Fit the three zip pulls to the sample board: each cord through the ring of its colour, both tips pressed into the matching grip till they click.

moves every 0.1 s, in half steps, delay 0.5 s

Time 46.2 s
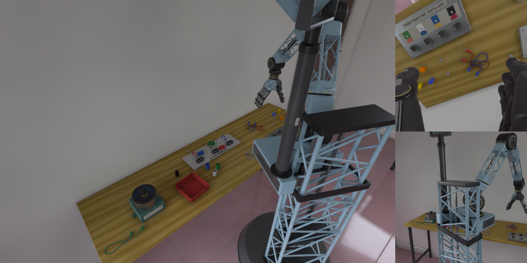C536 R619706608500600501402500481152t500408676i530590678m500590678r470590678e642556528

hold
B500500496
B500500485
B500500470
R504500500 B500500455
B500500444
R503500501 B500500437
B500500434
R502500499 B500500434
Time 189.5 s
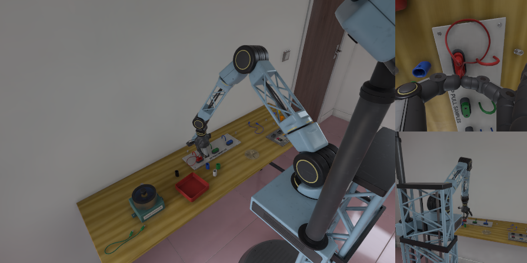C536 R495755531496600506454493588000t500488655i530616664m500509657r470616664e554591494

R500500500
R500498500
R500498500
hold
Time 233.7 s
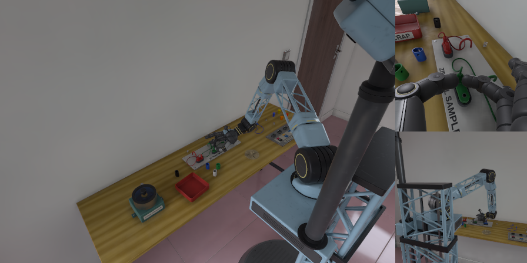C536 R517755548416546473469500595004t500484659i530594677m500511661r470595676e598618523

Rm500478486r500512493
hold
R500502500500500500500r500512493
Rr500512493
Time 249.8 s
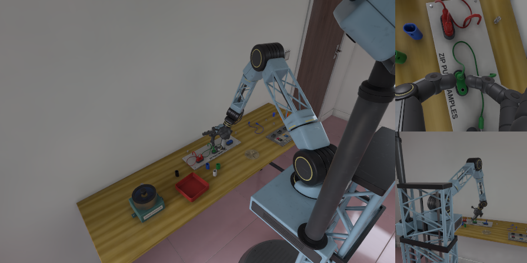C536 R517753547455589490461491592014t500480658i530625657m500517660r470625657e573591503

R496496500512496471500
R497498499508496483500
hold
R504502500501500497500
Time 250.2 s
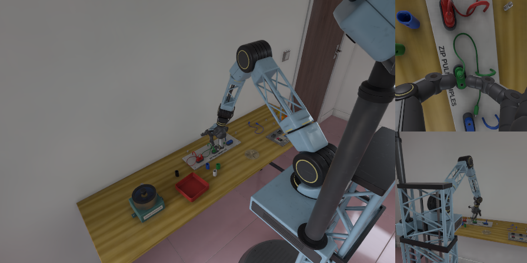C536 R517752547478597499457491590014t500480658i530625657m500517660r470625657e555587492

R503502501
hold
R500500500t500503500m500497500
R498500497t500505500m500495500
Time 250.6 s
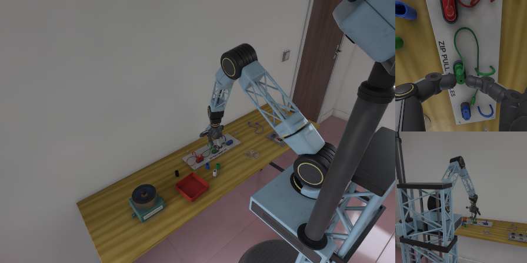C536 R516751547496600506453493588014t500480658i530625657m500517660r470625657e539588481

Rm500495500
Rt500504500m500495500
R500500500t500504500m500495500
Rt500504500m500495500
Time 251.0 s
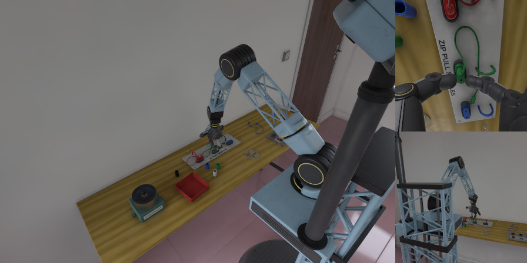C536 R516752547497600506453493588014t500480658i530625657m500517660r470625657e538588480

Rt500504500m500495500
Rt500504500m500494500
Rt500504500
R500504500t500505499m500495499
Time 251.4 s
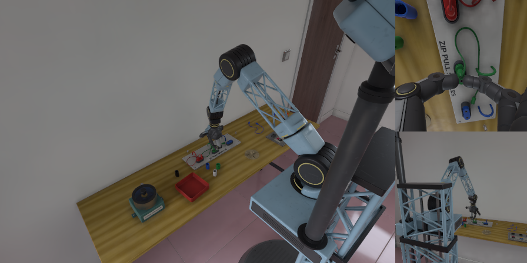C536 R516752547497600506453493588004t500485658i530625657m500512660r470625657e538588480

R500508500t500502498m500495497
R500514500t500507495i500496503m500487492r500495504
R500522500t500512492i500493506m500480487r500493506
R501526497t500514491i500493506m500478485r500493506
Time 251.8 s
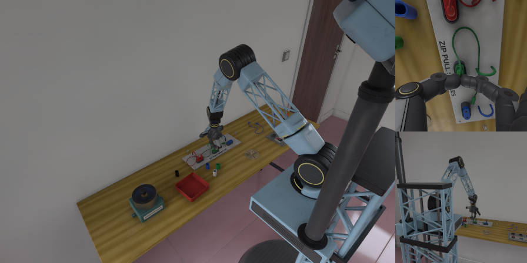C536 R516752547497600506453493588000t500488658i530625657m500507661r470625657e538588480

R501530497t500513492i500492506r500492506
R501534497i500492506r500492506
R502530499i500492506m500478487r500492506
Rt500513494i500492505r500492505
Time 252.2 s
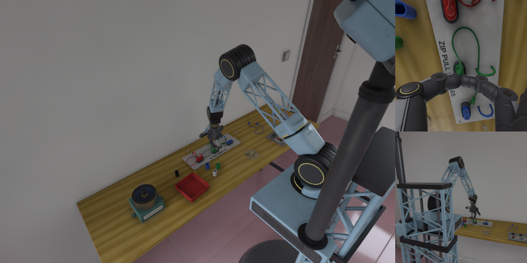C536 R516752547497600506453493588000t500488658i530624658m500507661r470624657e538588480

R501528497i500492505r500492505
Ri500492505r500492505
Ri500492504r500492505
R501524497
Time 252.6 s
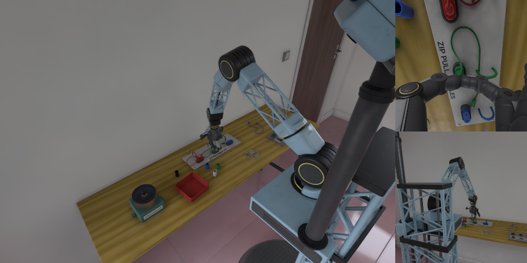C536 R516754547497600507453493588000t500489656i530614665m500507659r470615665e538590481

R501518497
R500512500i500495502
R500504500
R500500500
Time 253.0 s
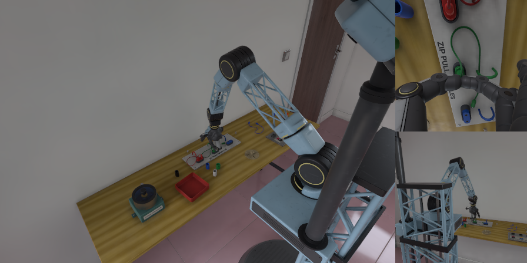C536 R516754547497600507453492588000t500489655i530605671m500507658r470605671e538590481

R500498500i500498501
R500496500
Rt500513492m500478485
hold
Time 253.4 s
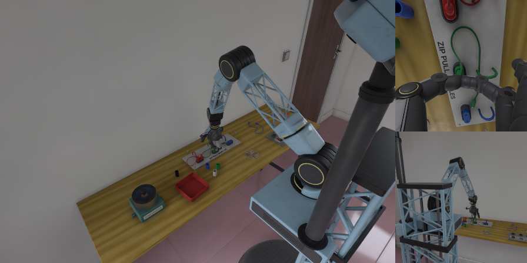C536 R516754547497600507453493588000t500489656i530598675m500507659r470600675e538590481

R502500499
hold
Rt500512492i500502499m500479486r500501499
Rt500505495i500512494m500489491r500509494
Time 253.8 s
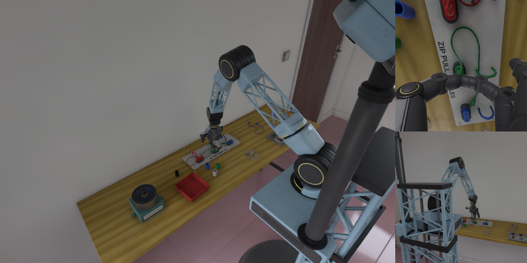C536 R516753547497600506453493588000t500489658i530595676m500507661r470599675e538589481

Rt500496499i500520488m500503497r500515490
Rt500491501i500525484m500510499r500516490
Rt500491500i500519487m500512500r500516489
Ri500513490r500513490
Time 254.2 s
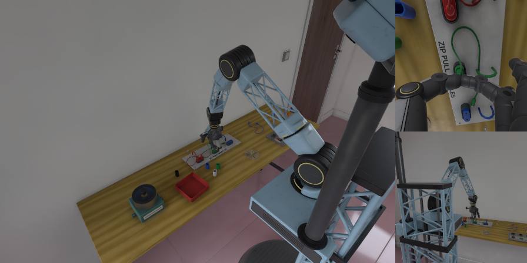C536 R516753547497600506453493588000t500489658i530595676m500507661r470599675e538589481

Rt500497500m500504501
hold
R500496500i500503497
R500488500
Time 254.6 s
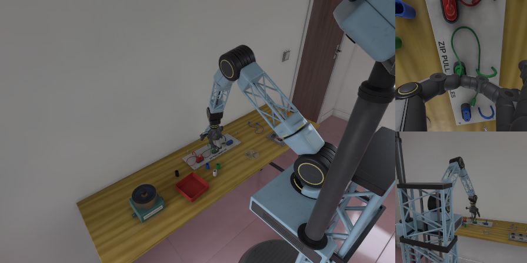C536 R516753547497600506453493588000t500486657i530612666m500509659r470612667e538589481

R505480504502502499500
R516474518502506496500
R530480535503512491500
R548496559507518486500
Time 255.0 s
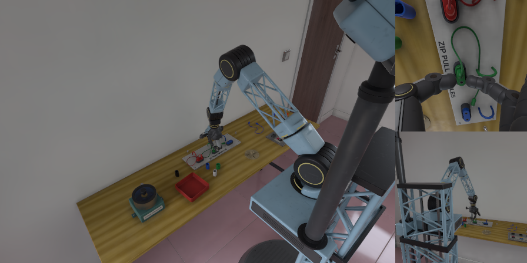C536 R516753547497600506453493588015t500480658i530622659m500518660r470624658e538589481

R558510572510522482500
R562514574510522482500
R555512567511520483500
R539510546510514489500
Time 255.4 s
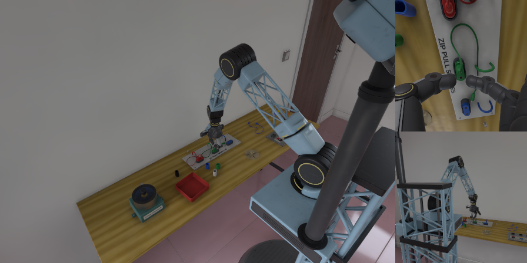C536 R517749549498600507455493589015t500480658i530622659m500518660r470624658e538587479

R522506526507508493500
R512502511
hold
R500500500
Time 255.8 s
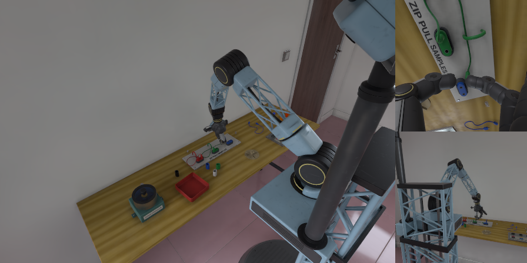C536 R529750563511599512468492594015t500480658i530623659m500518660r470624658e531594479

hold
R497504499501498497500
R497514499505496490500
R493526497512494478500
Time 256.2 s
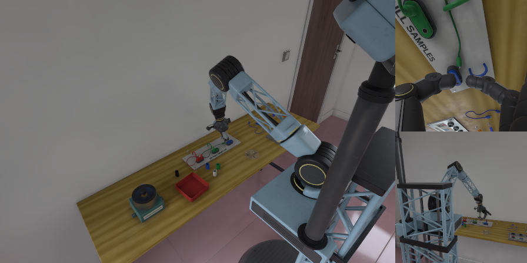C536 R535751570517597515475490596015t500480658i530623659m500518660r470624658e528600480

R490540495517492467500e405578442
R488544496519490466500e407588441
R494538499514492474500e433572455
R497528499509496485500e459552474
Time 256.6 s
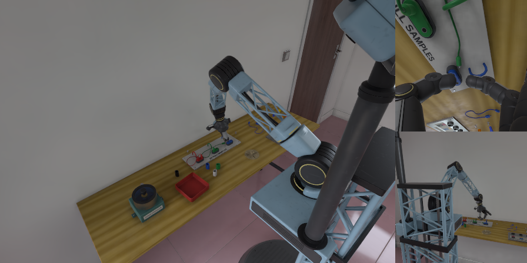C536 R535752570518597516474489596015t500480658i530623659m500518660r470624658e527600480

R499522498e481530489
R499516498e491518497
Re497506499
hold
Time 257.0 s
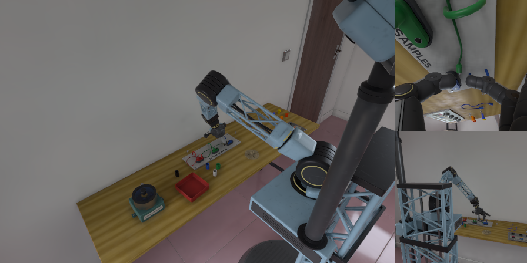C536 R534759569535590526466486593015t500480658i530623659m500518660r470624658e511614471

hold
Rt500502500i500502498m500497500
Rt500505500m500495500
Rm500495500
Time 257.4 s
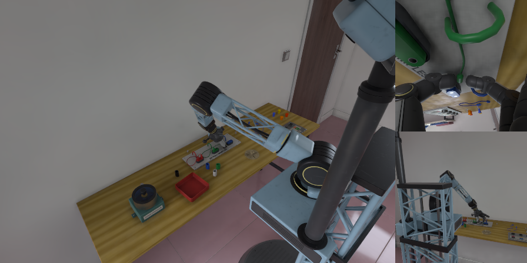C536 R533764569540586531464484592015t500480658i530623659m500518660r470624658e505622467

Rm500495500
Rt500503501m500495500
Rt500498500m500499499
Rt500500499i500501499m500497498r500499500
R503502501i500499501r500497503
